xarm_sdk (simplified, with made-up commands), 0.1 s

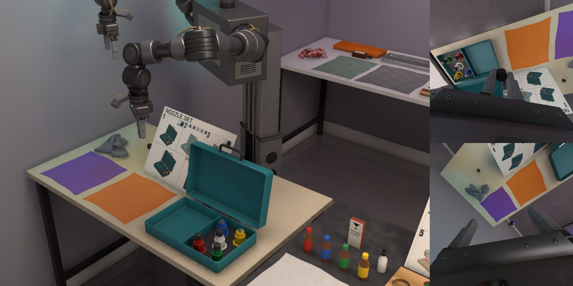R 521 -83 550, 0 0 -100, 0 100 0, 110. L 538 313 372, 0 0 -100, -8 -100 0, 22. Base. Camera 990 1968 1230, -36 -81 -47, -91 41 -2
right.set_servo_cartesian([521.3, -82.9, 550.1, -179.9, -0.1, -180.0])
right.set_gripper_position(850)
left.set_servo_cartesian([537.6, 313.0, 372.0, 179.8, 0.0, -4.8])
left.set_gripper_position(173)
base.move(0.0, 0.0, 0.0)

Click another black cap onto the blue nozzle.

right.set_servo_cartesian([520.2, -83.0, 550.7, -179.9, 0.0, -180.0])
left.set_servo_cartesian([536.7, 312.8, 372.6, 179.8, 0.0, -4.8])
left.set_gripper_position(3)
base.move(11.9, 0.6, 7.2)
